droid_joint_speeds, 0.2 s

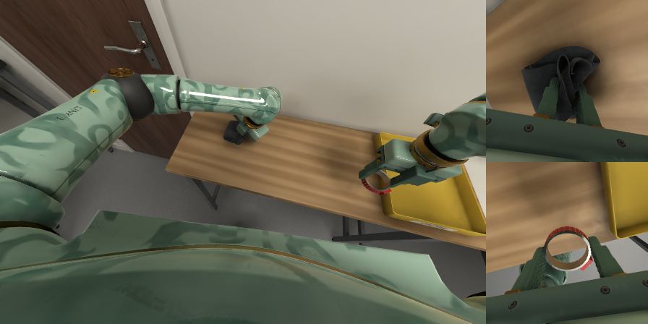R joints 122 77 -125 138 -123 94 -137, 328 -311 124, 0 0 -100, -19 -98 0, 60. L joints 82 9 -98 86 94 -114 78, 503 53 21, 26 29 -92, -60 -70 -39, 22. Torso joints 309. Base. Camera 139 8 504, 45 6 -89, 13 -99 0

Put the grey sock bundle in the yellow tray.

[0.00, -0.01, 0.00, 0.00, 0.00, 0.00, 0.01, 0.49, 0.04, -0.13, -0.15, -0.08, -0.01, -0.18, 0.22, 0.89, 0.000, 0.000, 0.000, 0.00]
